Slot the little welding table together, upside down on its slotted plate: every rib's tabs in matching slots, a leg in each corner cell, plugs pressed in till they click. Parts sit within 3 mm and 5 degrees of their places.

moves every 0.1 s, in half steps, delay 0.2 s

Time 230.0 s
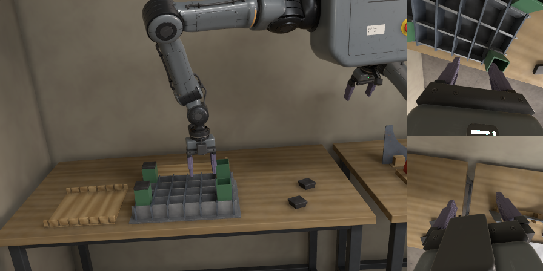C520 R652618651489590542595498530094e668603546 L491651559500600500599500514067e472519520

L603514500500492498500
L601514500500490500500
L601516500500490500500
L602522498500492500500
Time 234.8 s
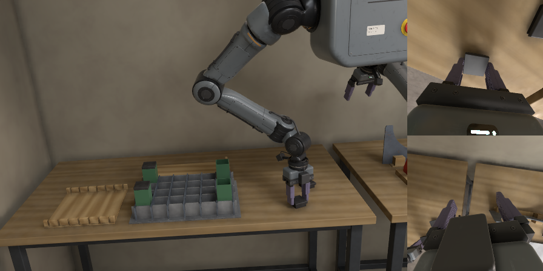C520 R652618651489590542595498530094e668604546 L570683559500600500593500536049e498577570

L452460533500508500500
L439462541500512500500
L430460548500514500500e454434499
L425458549500514502500
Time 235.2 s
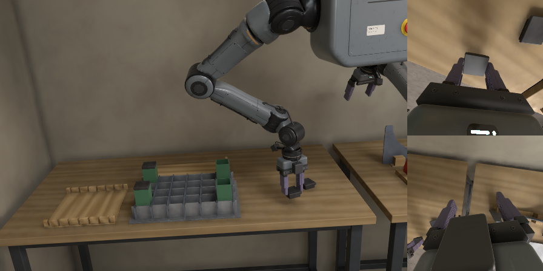C520 R652618651489590542595498530094e668604546 L564675563500600500595499532049e491570569

L423458551500512502500
L421458550500512500500
L421458550500514500500
L423458553500514500500
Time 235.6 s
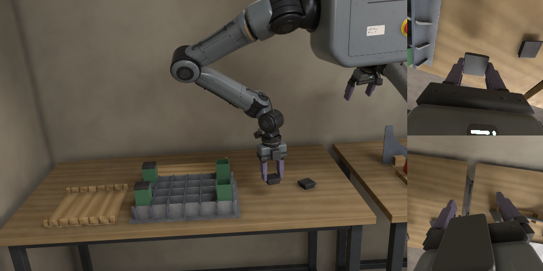C520 R652618651489590542595498530094e668604546 L547665574500600500597500522049e481555567

L425460551500514500500
L423460551500514502500
L421464552500512502500
L423470553500512500500
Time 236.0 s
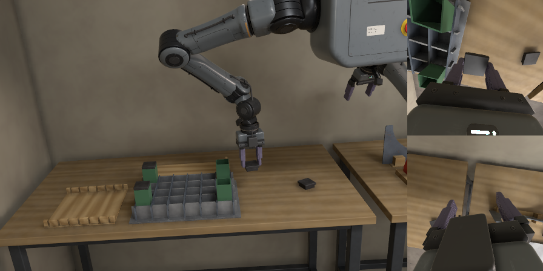C520 R652618651489590542595498530094e668604546 L530656585500600501599499512049e474542559

L428478547500512500500
L437486543500512500500
L455502531500508502500
L471518520500504502500
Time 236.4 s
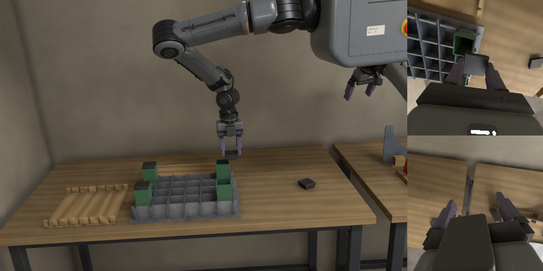C520 R652618651489590542595498530094e668604546 L513649596500600500600500502049e471535553

L487522508
L496516501
L500510502
L500506502
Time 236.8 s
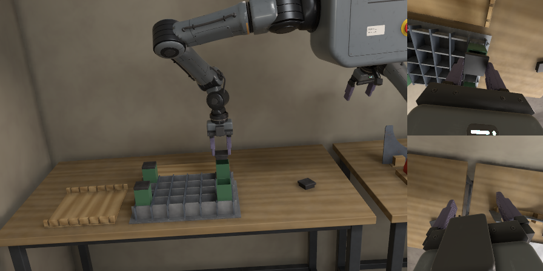C520 R652618651489590542595498530094e668604546 L506652601500600500600500498049e472535554

Le499494504
hold
hold
hold
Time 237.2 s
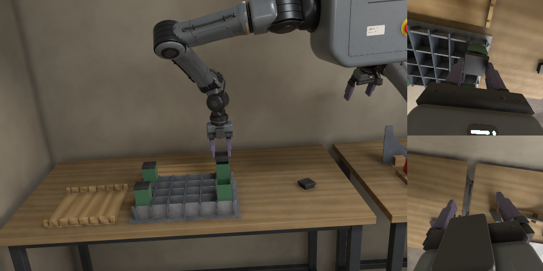C520 R652618651489590542595498530094e668604546 L506653601500600500600500498049e472535555

L503506496
L505514495
L503514496
L500512498
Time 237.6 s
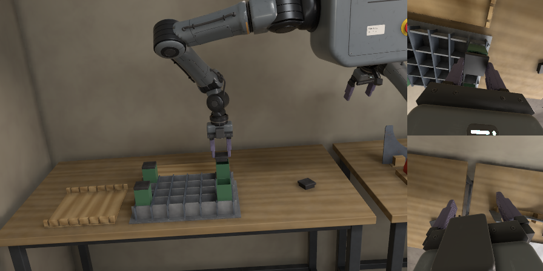C520 R652618651489590542595498530094e668603546 L506654601500600500600500498049e472535556

L500512500
L500514500
L500516498
L500516498
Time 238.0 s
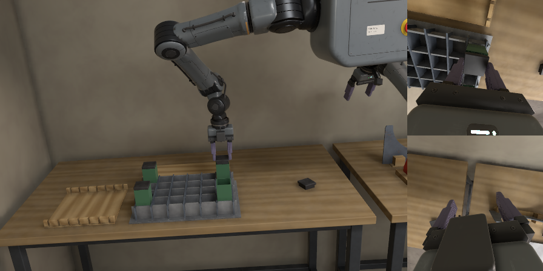C520 R652618651489590542595498530094e668603546 L506657600500600500600500498049e472536557

L500518498
L500522498500500500500
L500522498
hold
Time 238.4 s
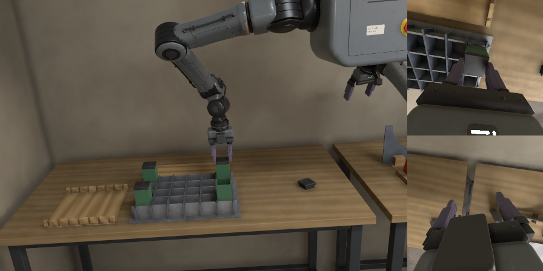C520 R651618651489590542595498530094e668603546 L506658600500600500600500498049e473537557

L500514498
L500504498
L500496498
L500492498
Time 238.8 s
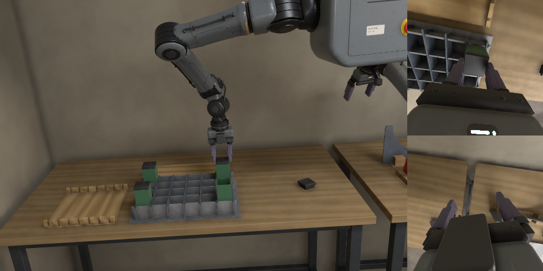C520 R651618651489590542595498530094e668603546 L506658600500600500600500498049e473537557

L500496498
L500502500
L500504500
L500504498500500500500
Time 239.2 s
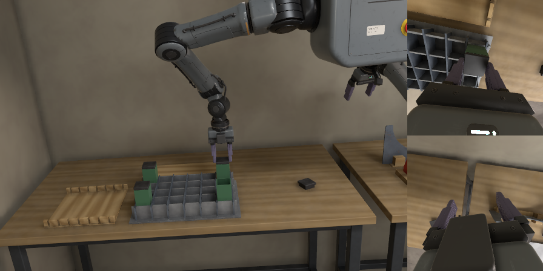C520 R652618651489590542595498530094e668604546 L506658600500600501600500498049e473537557

L500506498
hold
hold
L502500498500500500500
hold
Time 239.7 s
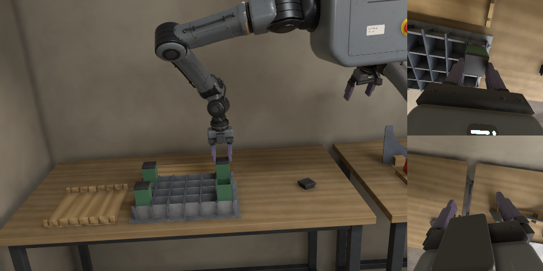C520 R651618651489590542595498530094e668603546 L506658600500600500600500498049e473537557

hold
L500500500
L500500500500500500518
hold
hold
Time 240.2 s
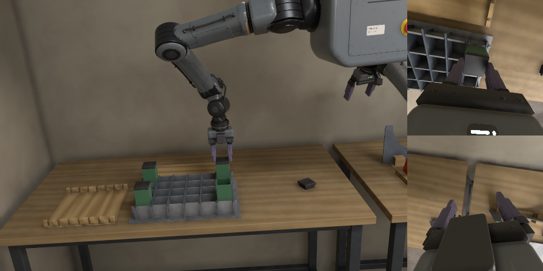C520 R652618651489590542595498530094e668604546 L506658600500600500600500498049e473537557

hold
hold
hold
hold
L500492500
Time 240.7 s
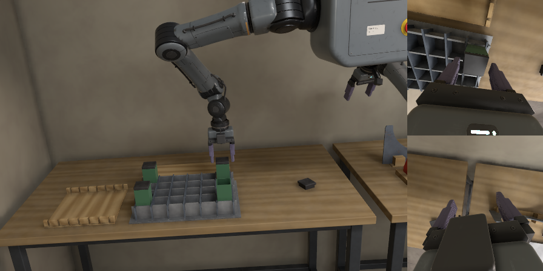C520 R652618651489590542595498530094e668603546 L506658600500600500600500498067e473537557

L500478498
L502460498
L508448499
L535462497500494500500
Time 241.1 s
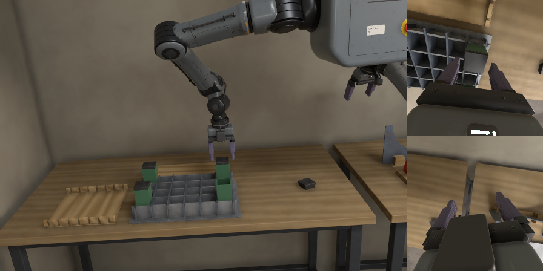C520 R652618651489590542595498530094e668603546 L506655600500600500600500498067e472536556

L568486494500488500500
L593512490500486500500
L599526489500486500500
L601530488498486500500e531544572
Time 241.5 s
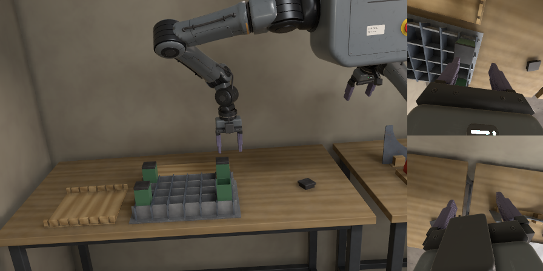C520 R652618651489590542595498530094e668603546 L517649599500600501600500504067e472535556

L601530488498484500500e541548575
L601530490500484500500e548552570
L603532490500484500500
L603532490500484500500
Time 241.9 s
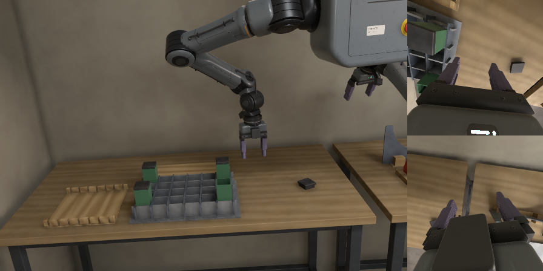C520 R652618651489590542595498530094e668604546 L539655597500600500599500516067e479545571

L601530490500484500500
L599530489500486500500
L599530491500486498500
L593528490500484498500
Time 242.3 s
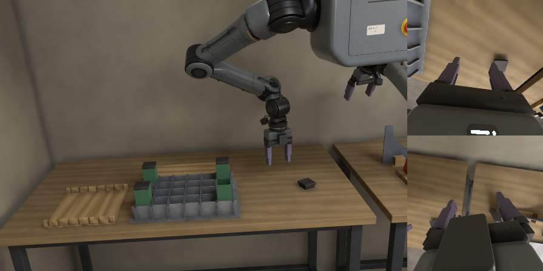C520 R652618651489590542595498530094e669603546 L559661595499600500597501526067e493558585

L582526491500486500500e576544530
L566524494500490500500
L549524496500494500500
L525524496
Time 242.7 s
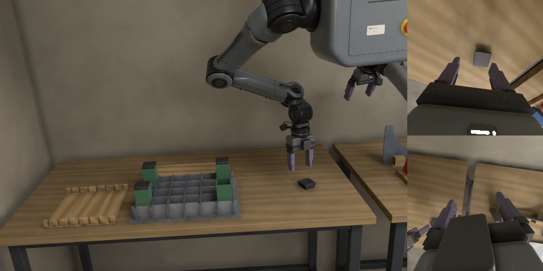C520 R652618651489590542595498530094e668603546 L581669593500600500593500538067e510570593

L508520499
L500512500
L498506500
hold
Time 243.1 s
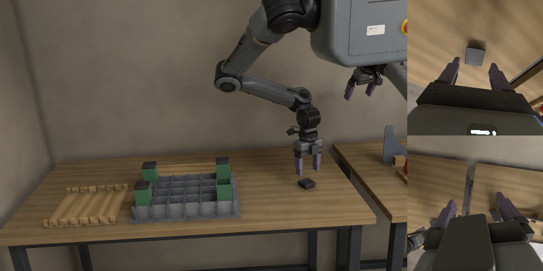C520 R652618651489590542595498530094e668603546 L586673593500600500592500539067e517575594

hold
L500512500500498500500
L500528500
L500538500
